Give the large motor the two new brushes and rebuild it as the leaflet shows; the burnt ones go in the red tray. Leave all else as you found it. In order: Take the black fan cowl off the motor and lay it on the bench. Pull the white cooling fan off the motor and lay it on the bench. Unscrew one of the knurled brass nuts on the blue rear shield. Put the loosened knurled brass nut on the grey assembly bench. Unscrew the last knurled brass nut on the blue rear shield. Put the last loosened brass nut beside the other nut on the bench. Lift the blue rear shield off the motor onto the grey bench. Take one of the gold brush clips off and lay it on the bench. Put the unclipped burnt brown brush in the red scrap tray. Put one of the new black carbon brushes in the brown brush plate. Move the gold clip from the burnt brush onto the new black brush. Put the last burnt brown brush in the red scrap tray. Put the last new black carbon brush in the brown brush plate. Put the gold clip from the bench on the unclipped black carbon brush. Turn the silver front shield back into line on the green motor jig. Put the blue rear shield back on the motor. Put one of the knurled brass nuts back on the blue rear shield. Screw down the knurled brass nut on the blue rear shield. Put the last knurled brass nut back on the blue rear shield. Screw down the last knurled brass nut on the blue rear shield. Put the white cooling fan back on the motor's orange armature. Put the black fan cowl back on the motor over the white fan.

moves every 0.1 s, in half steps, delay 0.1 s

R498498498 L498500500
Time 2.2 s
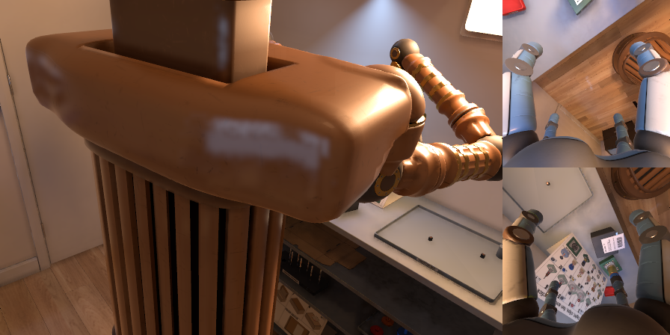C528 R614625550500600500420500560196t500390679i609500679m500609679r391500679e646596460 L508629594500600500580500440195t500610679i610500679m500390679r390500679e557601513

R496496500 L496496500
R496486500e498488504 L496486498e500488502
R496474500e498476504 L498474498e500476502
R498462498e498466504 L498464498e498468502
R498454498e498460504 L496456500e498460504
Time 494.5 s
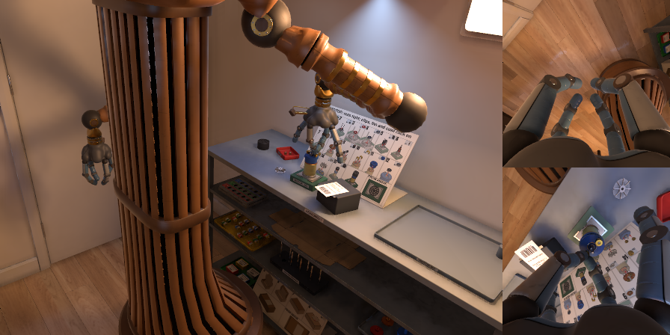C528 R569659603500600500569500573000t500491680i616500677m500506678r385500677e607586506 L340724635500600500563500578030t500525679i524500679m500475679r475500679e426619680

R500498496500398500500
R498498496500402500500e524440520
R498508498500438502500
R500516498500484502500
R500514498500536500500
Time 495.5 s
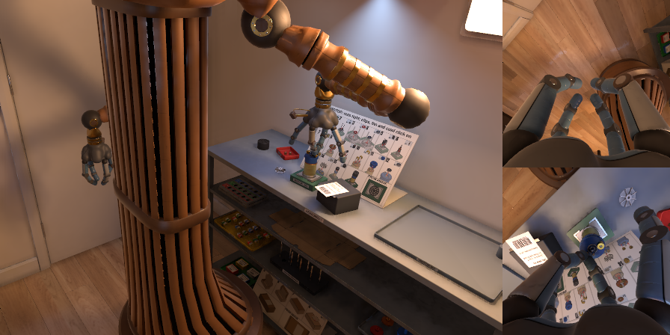C528 R570661603500600501570500571000t500491680i616500677m501505677r385500677e608583506 L340724635500600500563500578030t500525679i524500679m500475679r475500679e426620680

R498510496500610500500e451578486
R499508494498608500500e449576490
R499500494498574500500e464552495
R499492494
R500490496500506500500
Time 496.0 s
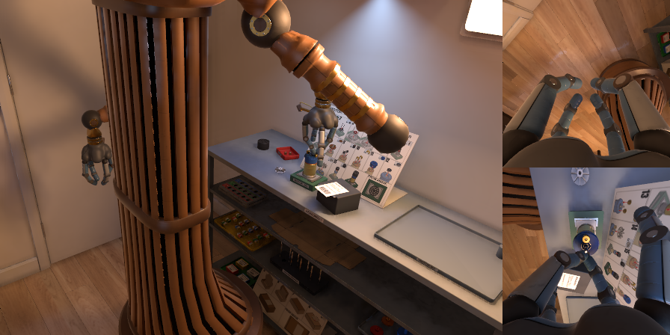C528 R569660603500600500600500495000t500491680i616500677m500506678r385500677e597601503 L340724635500600500563500578030t500525679i524500679m500475679r475500679e426620680

hold
hold
R498498498500454500500
R498498498500410500500e545436512
R500498498500394500500
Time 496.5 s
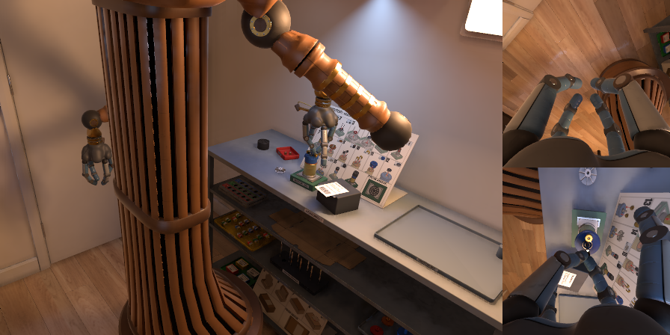C528 R569659603500600500598500519000t500491680i616500677m500506678r385500677e598599503 L340724635500600500563500578030t500525679i524500679m500475679r475500679e426620680

R500498498500394500500
R500498498500396502500e539430515
R500498498500398502500
R500498498500398502500
R500500498500402502500e527438518
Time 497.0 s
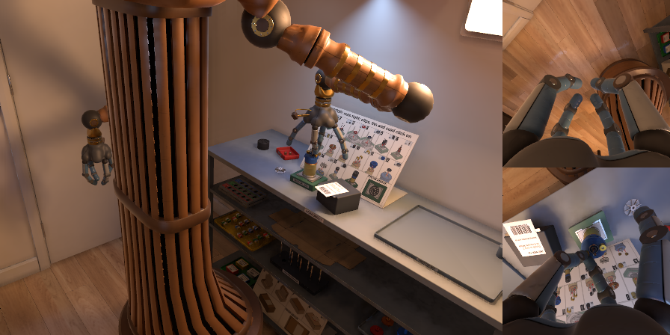C528 R569659603500600500537500593000t500491680i616500677m500506678r385500677e610579508 L340724635500600500563500578030t500525679i524500679m500475679r475500679e426620680

R500508498502434500500
R500516496
R498514496500532500500
R500510496500578502500
R500510496500602502500e472566480
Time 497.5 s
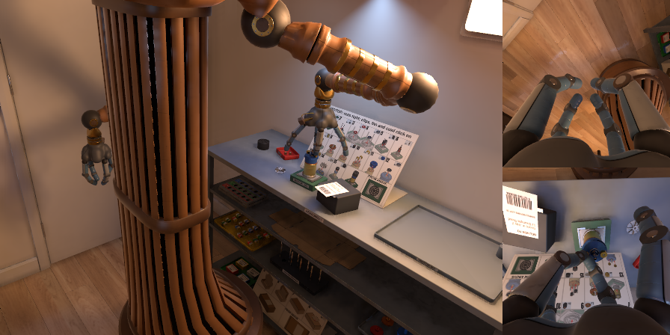C528 R569661603500600500517500599000t500491680i616500677m500505677r385500677e613573510 L340724635500600500563500578030t500525679i524500679m500475679r475500679e426620680

R500510496500608500500
R500510496498610500500
R499510494498610500500e455578484
R501510494498610500500e453574486
R501510494500608500500e449574488
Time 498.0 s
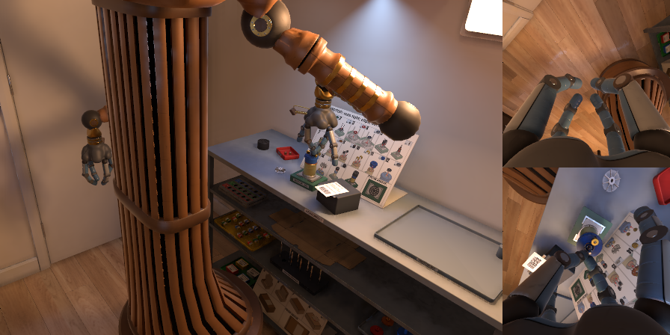C528 R569661603500600500592500538000t500491680i616500677m502505677r385500677e603592504 L340724635500600500563500578030t500525679i524500679m500475679r475500679e426620680

R499502494500576500500
R499492494498532500500
R500490496498476500500
R500492498500426500500e539446509
R500496498500400500500e547428510
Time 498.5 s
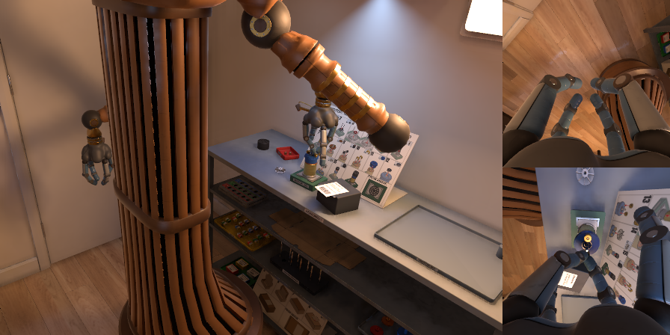C528 R569659603500600500599500513000t500491680i616500677m501506678r385500677e597601503 L340724635500600500563500578030t500525679i524500679m500475679r475500679e426620680

R500498496500394500500
R498498498500394500500e541430516
R498498498500396502500
R500498498500398502500e533434519
R500498498500400502500
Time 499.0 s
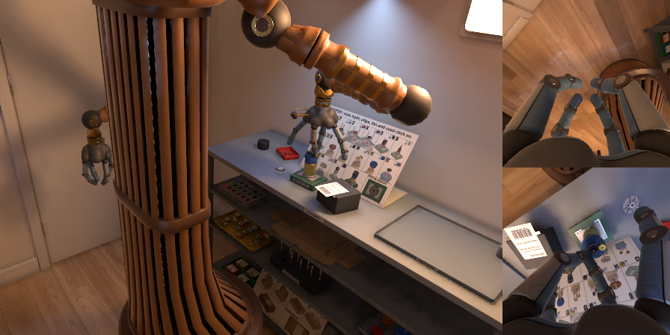C528 R569659603500600499542500591000t500491680i616500677m501506678r385500677e609581507 L340724635500600500563500578030t500525679i524500679m500475679r475500679e426620680

R500504498502422500500
R500514496502464500500
R498516496500516502500e494514497
R498510496500566502500e483540489
R498510496500596500500
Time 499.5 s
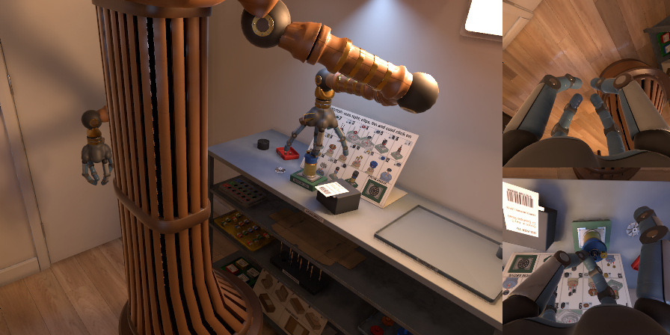C528 R569661603500600500512500599000t500491680i616500677m500505677r385500677e613573510 L340724635500600500563500578030t500525679i524500679m500475679r475500679e426620680

R500510496500606500500
R500510496500608500500e462576481
R500510496498610500500e459574484
R501510494498610500500e453576488
R499510494498610500500e447578487
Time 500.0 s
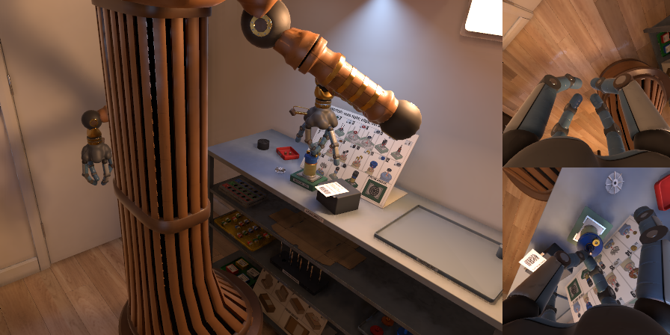C528 R569661603500600501590500544000t500491680i616500677m502505677r385500677e604591504 L340724635500600500563500578030t500525679i524500679m500475679r475500679e426620680

R499504494500590500500e458558492
R499494494500546500500e488516499
R500490496498492500500e518476506
R500492498500440500500e539444511
R500496498500406500500
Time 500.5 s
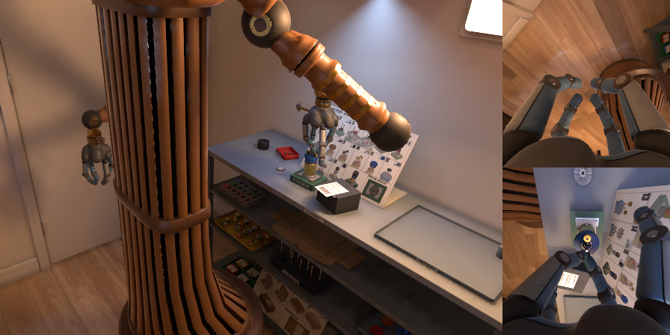C528 R569660603500600500600500508000t500491680i616500677m501505678r385500677e598600503 L340724635500600500563500578030t500525679i524500679m500475679r475500679e426620680

R500496496500394500500
R500496498500394500500e539430515
R500498498500396502500
R500498498500398502500e532432521
R498500496500398500500
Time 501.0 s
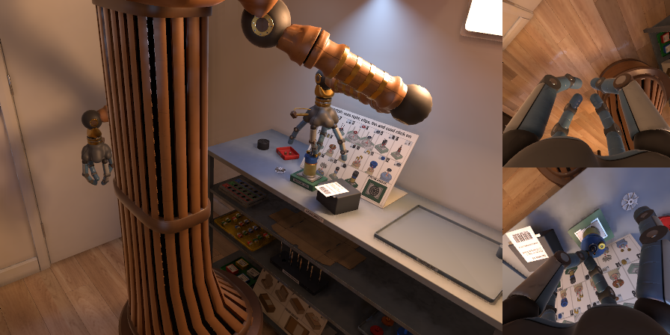C528 R569659603500600500548500588000t500491680i616500677m501505678r385500677e609581507 L340724635500600500563500578030t500525679i524500679m500475679r475500679e426619680

R498502498500412500500e522444520
R500510498500452502500e513464515
R500516498500498502500e503490506
R500512498502550500500e491526491
R500510496500588500500e480556480
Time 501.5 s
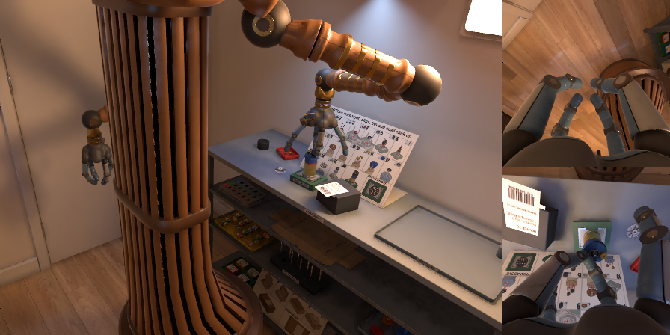C528 R569661603500600500507500600000t500491680i616500677m501505677r385500677e614569512 L340724635500600500563500578030t500525679i524500679m500475679r475500679e426619680

R498510496500604500500e472572478
R500510496500606500500e468572477
R500510496500608500500e464574479
R500510496500610500500e460576480
R500510496500610500500e455578484
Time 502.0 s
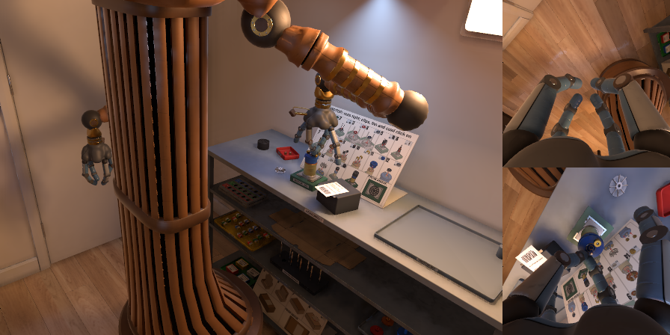C528 R569661603500600501586500551000t500491680i616500677m502505677r385500677e607585506 L340724635500600500563500578030t500525679i524500679m500475679r475500679e426619680

R501508494498602500500e453574488
R499498494498564500500e470544493
R501490494
R502490496
hold
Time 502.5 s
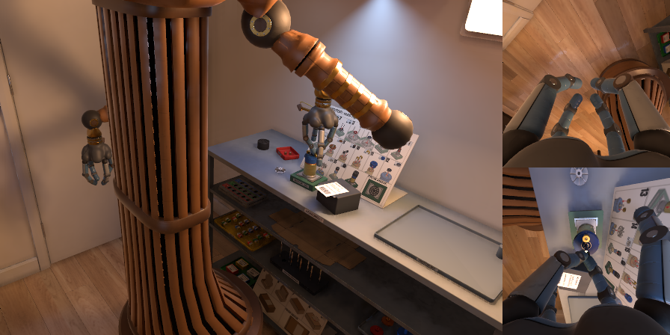C528 R569660603500600500600500495000t500491680i616500677m501505678r385500677e599598503 L340724635500600500563500578030t500525679i524500679m500475679r475500679e426620680

hold
R498498498
hold
hold
R500498498500494500500t500509495i503500499m499492495r497500499
R500498498500486500500t500501497i514500492m499501498r486500493
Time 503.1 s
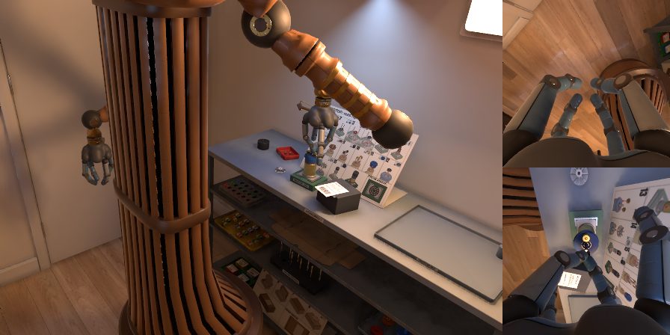C528 R569659603500600500600500495000t500491680i616500677m501505678r385500677e599598504 L340724635500600500563500578030t500525679i524500679m500475679r475500679e426620680

R500500498502474500500t500488501i517500490m499511500r479500487
R498500498502466500500t500489500i520500487m499515502r477500484
R498498496500464500500t500491500i519500486r482500487e520472506
R500498496500462500500
R500500498500462502500
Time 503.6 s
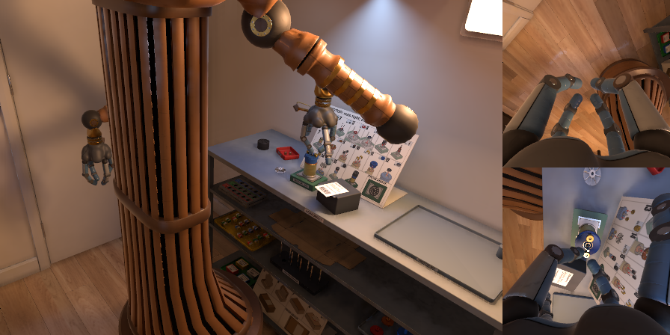C528 R569659603500600500598500520019t500480679i639500663m500518679r358500661e603593504 L340724635500600500563500578030t500525679i524500679m500475679r475500679e426620680

R500500498500462502500m500501500
R498498498500462500500
R500498498500462500500e515472507
R498500498500462500500
R500500498500462500500
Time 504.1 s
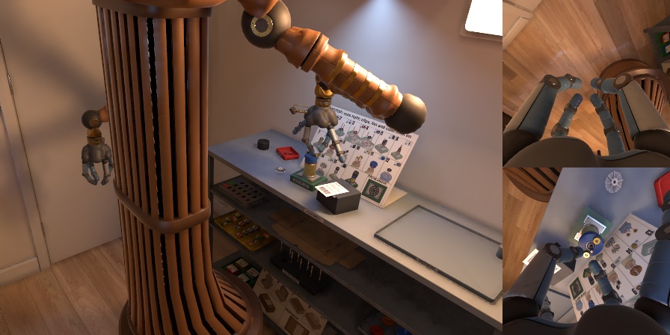C528 R569659603500600500584500554022t500479679i646500657m500521679r354500658e607586506 L340724635500600500563500578030t500525679i524500679m500475679r475500679e426620680

R498498498500462500500
R500498498502464500500e513472507
R500498498502466500500
R500500496500468500500
R498504496500476502500
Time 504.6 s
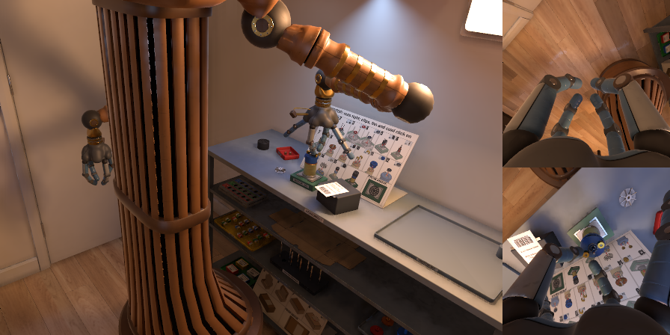C528 R570659603500600500560500580022t500479679i646500657m500521679r354500658e610579507 L340724635500600500563500578030t500525679i524500679m500475679r475500679e426620680

R498508498500486502500
R500516498500494500500
R500520498
R498512498
R500504498
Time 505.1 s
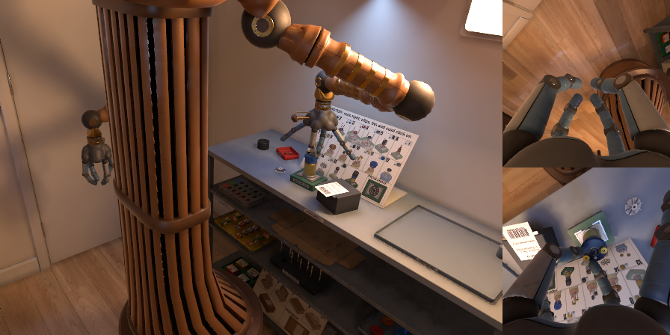C528 R569663603500600500549500587022t500479679i646500657m500521679r354500658e610579508 L340724635500600500563500578030t500525679i524500679m500475679r475500679e426620680

R500500498
hold
Rt500503500m500497500
Rt500505500m500495500
Rt500505500m500495500
Rt500505500m500495500
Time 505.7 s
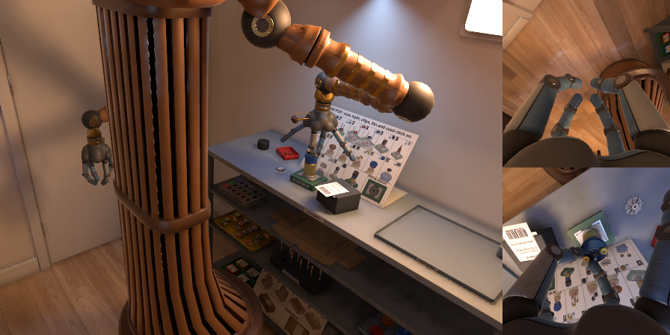C528 R569663603500600500549500587017t500482679i646500657m500518679r354500658e610579508 L340724635500600500563500578030t500525679i524500679m500475679r475500679e426620680

Rt500505500m500495500
Rt500503498i500500501m500495497
Rt500508494i496500504m500488492r503500503
Rt500512491i493500506m500481487r507500506
Rt500513492i492500506m500480487r509500507
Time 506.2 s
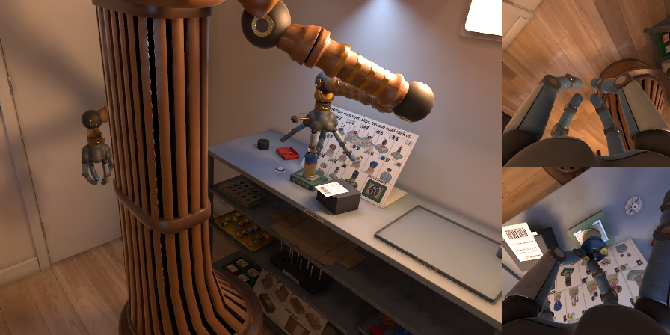C528 R569663603500600500549500587010t500486679i645500658m500515679r355500658e610579508 L340724635500600500563500578030t500525679i524500679m500475679r475500679e426620680

Ri492500506r508500506
Ri492500506r508500506
Ri492500505r508500505
Ri492500505r508500505
R498498498500502500500i492500505r508500505
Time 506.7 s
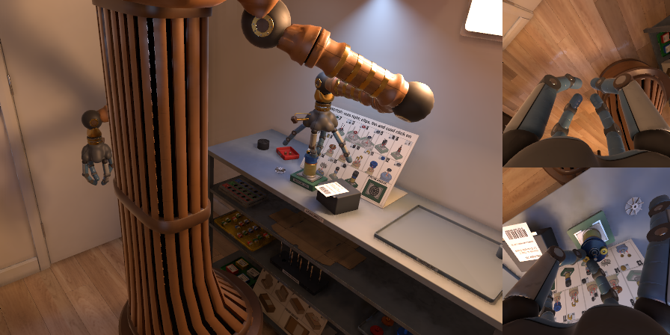C528 R569663603500600500549500587009t500486678i632500668m500514678r368500668e610579508 L340724635500600500563500578030t500525679i524500679m500475679r475500679e426620680

R498498498500518500500i492500505r508500505
R498498496500532500500i491500505r508500504
R500498496500538500500i492500504e491520493
R498498498500538500500i494500503r504500502
R498498498500536500500i496500502r504500502
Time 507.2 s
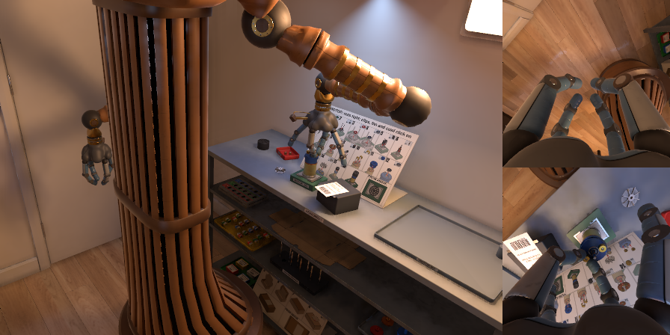C528 R570663603500600500565500576009t500486678i620500675m502514678r380500675e609582507 L340724635500600500563500578030t500525679i524500679m500475679r475500679e426620680

R498498498500536500500
R498498498500536498500m496481488
R500498496500534498500
R500500496500520500500
R500500496500506500500t500509495m496485491
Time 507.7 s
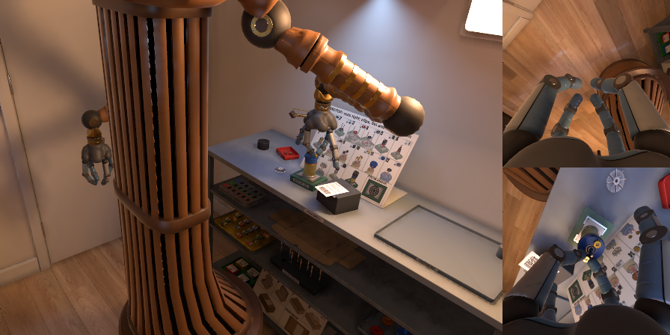C528 R569663603500600500587500549008t500487677i616500677m503514678r384500677e605589505 L340724635500600500563500578030t500525679i524500679m500475679r475500679e426620680

Rt500503498m498495497
Rt500499500m500501500
Rt500499500m500501500
Rt500498500m499501500
Rt500498500m499502500
Rt500497500m499502499
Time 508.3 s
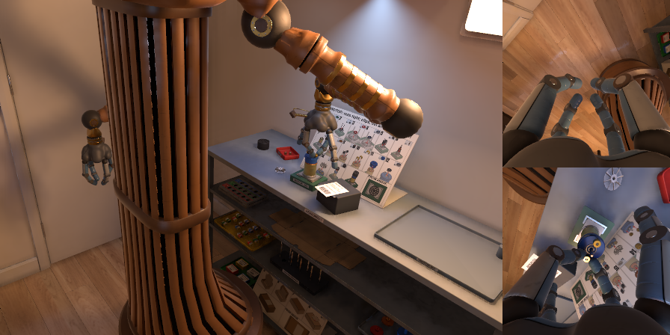C528 R570663603500600500588500547013t500484678i616500677m504517679r384500677e604590505 L340724635500600500563500578030t500525679i524500679m500475679r475500679e426620680

Rm499502499
Rt500498500i509500496m499502500r491500496
Rt500498501i517500491m498502501r483500490
Rt500498501i521500487r479500487
Ri518500487m498501501r482500487
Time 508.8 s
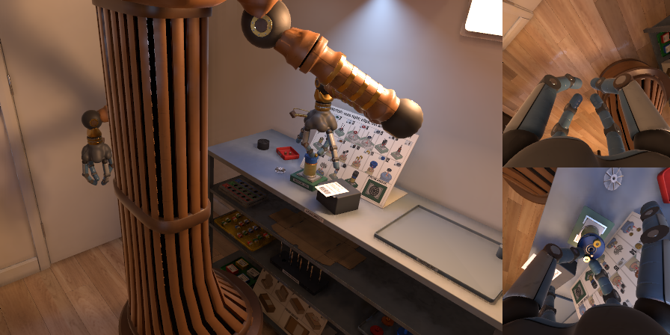C528 R570663603500600500588500547019t500481678i628500671m502520678r372500671e604590505 L340724635500600500563500578030t500525679i524500679m500475679r475500679e426620680

Rt500499500r487500490
Ri508500493r492500494
hold
R498496498i503500497r498500498
R498486498
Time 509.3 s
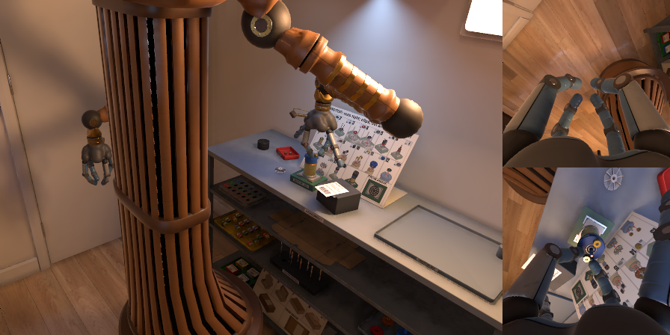C528 R570663603500600500588500547021t500480679i644500659m500521679r355500658e604590505 L340724635500600500563500578030t500525679i524500679m500475679r475500679e426620680

R500474498e508484505
R500460498e512478505
R498452498e512480505
R498458498
R500470498
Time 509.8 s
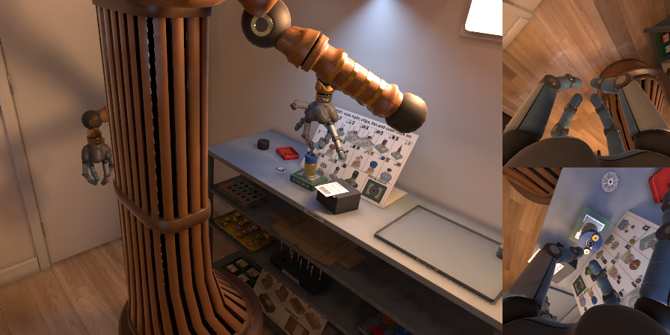C528 R569654603500600500588500547021t500480679i645500657m500521679r354500658e606586505 L340724635500600500563500578030t500525679i524500679m500475679r475500679e426620680

R500484498
hold
hold
R498500498
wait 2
Rt500495502i499500501m500505501r501500501
Rt500474508i491500508m500526507r510500508
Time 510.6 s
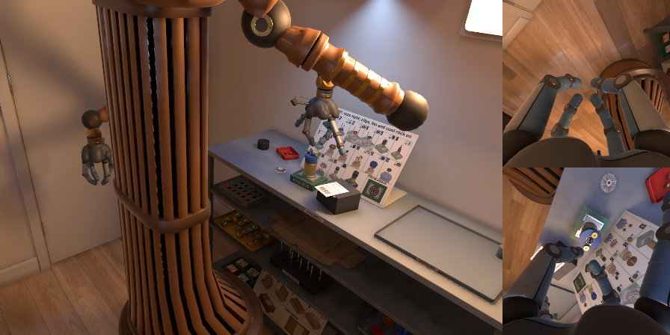C528 R569651603500600500588500547021t500480679i645500657m500521679r354500657e607585506 L340724635500600500563500578030t500525679i524500679m500475679r475500679e426620680

Rt500443508i478500515m500557507r522500515
Rt500435502i469500518m500572501r530500518
Rt500447494i474500513m500562493r526500513
Rt500465491i485500507m500537491
Rt500480494
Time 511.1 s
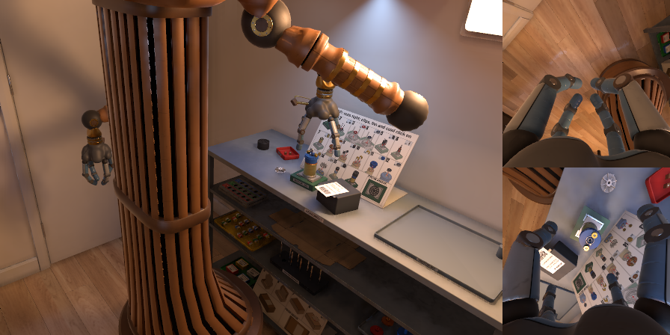C528 R569651603500600500588500547165t500408685i616500676m500593684r384500676e607585506 L340724635500600500563500578030t500525679i524500679m500475679r475500679e426620680

Rm500506498r502500501
hold
Rt500501500
R498490504500504500500t500513500i494500500m500494500r507500500
R495474516500510500500t500514500i489500500m500488500r512500500
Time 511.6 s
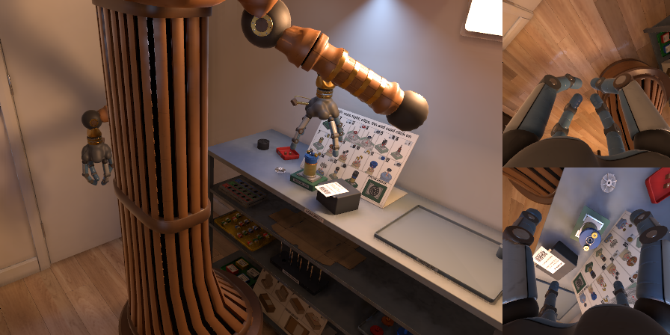C528 R569651603500600500588500547196t500389679i610500679m500610679r390500679e607585506 L340724635500600500563500578030t500525679i524500679m500475679r475500679e426620680

R489458531500518500500t500511500i488500500m500489500r512500500
R484448549500526500500t500506500i489500500m500489500r512500500e508488565
R473458556500534500500t500505500i489500500m500489500r512500500e517466578
R465482553500536500500t500504500i489500500m500489500r512500500e508476575
R460514547502536500500t500506500i489500500m500489500r512500500e487514563
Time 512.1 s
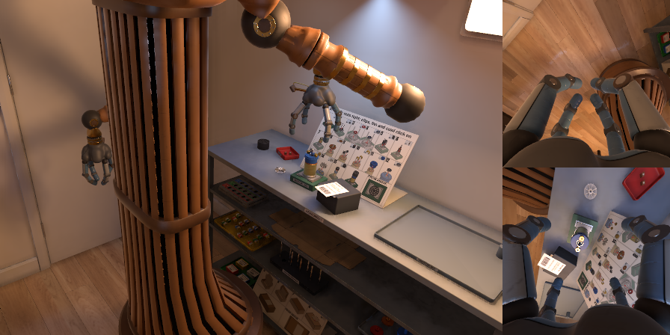C528 R566641613500600500596500528167t500406679i593500679m500592679r409500679e609581519 L340724635500600500563500578030t500525679i524500679m500475679r475500679e426620680

R453548538502538500500t500507500i489500500m500489500r512500500e472544548
R449572528502536500500t500508500i489500500m500489500r512500500e465558537
R450586520502532500500t500508500i489500500m500489500r512500500e460564527
R450594516502530498500t500509500i488500500m500489500r512500500e456566518
R450596516502528498500t500509500i488500500m500488500r512500500e452564516
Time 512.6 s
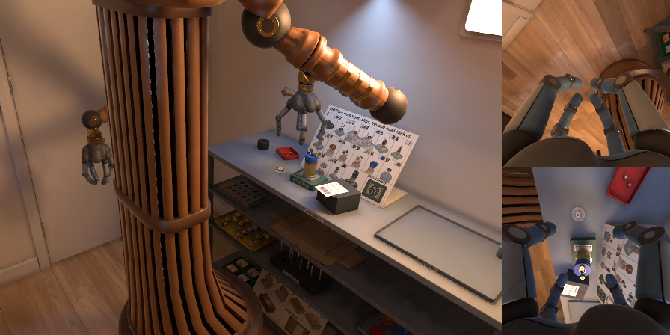C528 R553655624499600499600501493139t500417679i575500679m500575679r427500679e602592533 L340724635500600500563500578030t500525679i524500679m500475679r475500679e426620680

R451594514502528500500t500509500i488500500m500488500r512500500e453562514
R453592514502528500500t500509500i488500500m500488500r512500500e453558512
R461578511502524498500t500511500i488500500m500488500r512500500e449558504
R471556508502516498500t500512500i488500500m500487500r512500500e454550498
R484532503502510500500t500512500i487500500m500487500r510500500
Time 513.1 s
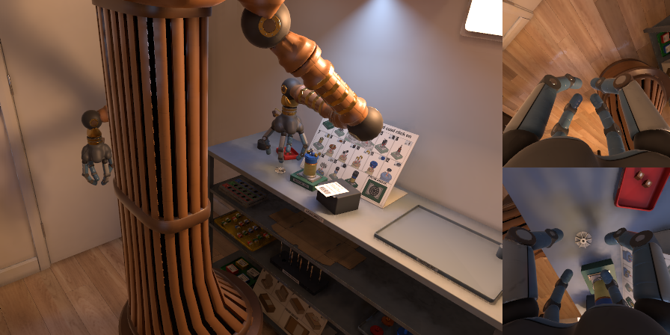C528 R541680629500600499594500467105t500432679i557500679m500557679r446500679e589609537 L340724635500600500563500578030t500525679i524500679m500475679r475500679e426620680

R494512499t500513500i494500500m500494500r505500500
R500502498t500513500i494500500m500495500r504500500
Rt500505499i498500499m500497499r502500499
Rt500503499i490500498m500490498r509500498
Rt500503500i497500500m500497500r502500500
